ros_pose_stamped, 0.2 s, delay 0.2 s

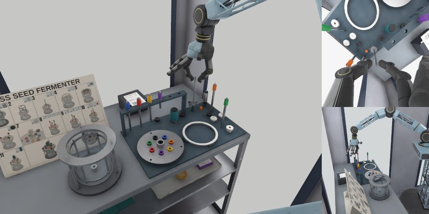R 887 -21 206, 2 7 -100, 41 91 7, 15, tips 0 -20 176, 30 123 158, 0 18 178, -30 125 157. Camera 2 285 690, 81 -12 -58, -16 -99 -1
pose: {position: {x: 0.8867, y: -0.0207, z: 0.2060}, orientation: {x: 0.213, y: 0.976, z: 0.036, w: 0.005}}
gripper: {position: 0.0154}
thumb: {thumb_x: 0.0000, thumb_y: -0.0203, thumb_z: 0.1760}
index: {index_x: 0.0303, index_y: 0.1232, index_z: 0.1584}
middle: {middle_x: 0.0000, middle_y: 0.0184, middle_z: 0.1782}
ring: {ring_x: -0.0303, ring_y: 0.1249, ring_z: 0.1566}

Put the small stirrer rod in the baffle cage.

gripper: {position: 0.0000}
thumb: {thumb_x: 0.0000, thumb_y: -0.0124, thumb_z: 0.1756}
index: {index_x: 0.0303, index_y: 0.1246, index_z: 0.1575}
middle: {middle_x: 0.0000, middle_y: 0.0087, middle_z: 0.1775}
ring: {ring_x: -0.0303, ring_y: 0.1243, ring_z: 0.1573}
